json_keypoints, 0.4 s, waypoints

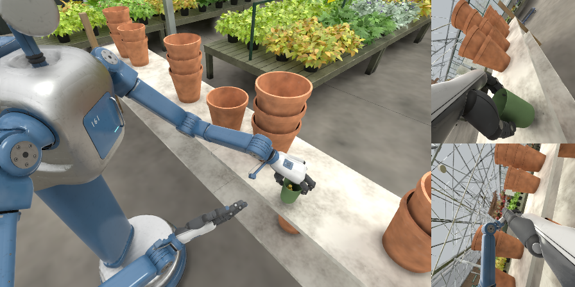R 537 -91 1152, 5 93 36, 99 -2 -10, 40, tips 79 147 105, 38 200 143, 6 218 145, -25 206 138, -55 171 125. L 904 54 1033, 28 22 -94, -89 42 -17, 78, tips 21 -17 177, 34 -113 178, 9 -120 178, -14 -61 79, -31 -60 72. Camera 640 -580 1863, -9 73 -68, 99 10 -3
{"right": {"points": [531.2, -202.7, 1109.6, 507.5, -90.2, 1155.4, 567.4, -91.2, 1149.2], "thumb": [78.7, 147.3, 105.3], "index": [37.6, 199.6, 142.9], "middle": [6.2, 218.1, 145.0], "ring": [-24.8, 205.6, 138.0], "little": [-55.4, 171.1, 125.5]}, "left": {"points": [870.3, 27.9, 1145.2, 860.0, 74.5, 1024.7, 947.5, 33.5, 1041.2], "thumb": [21.3, -17.1, 176.6], "index": [33.5, -113.3, 177.7], "middle": [9.0, -119.7, 178.0], "ring": [-14.1, -61.2, 79.0], "little": [-31.4, -59.9, 71.7]}}

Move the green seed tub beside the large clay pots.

{"right": {"points": [530.7, -202.7, 1110.3, 506.8, -90.1, 1155.8, 566.6, -91.0, 1149.6], "thumb": [78.4, 147.5, 105.4], "index": [38.0, 203.3, 137.4], "ring": [-24.9, 205.7, 137.9], "little": [-56.2, 174.2, 120.6]}, "left": {"points": [872.0, 26.8, 1121.8, 870.6, 69.7, 1002.3, 944.4, 35.1, 1017.8], "thumb": [20.9, -29.1, 175.6], "index": [33.2, -108.4, 177.4], "middle": [8.9, -113.7, 177.5], "ring": [-14.3, -61.6, 78.8], "little": [-30.8, -59.8, 71.7]}}
